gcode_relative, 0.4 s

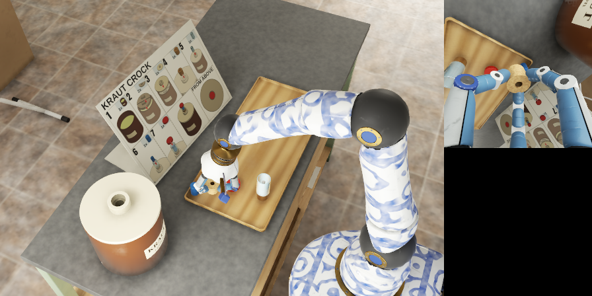R 484 -34 1022, 22 -3 -97, 97 3 22, 25, tips 0 -21 145, 18 10 145, -17 11 145. Base. Camera 154 560 2068, 27 -54 -80, -90 -43 -2

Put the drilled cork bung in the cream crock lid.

G91 G1 X55.1 Y54.2 Z56.0 A0.3 B1.2 C8.1 S23.6
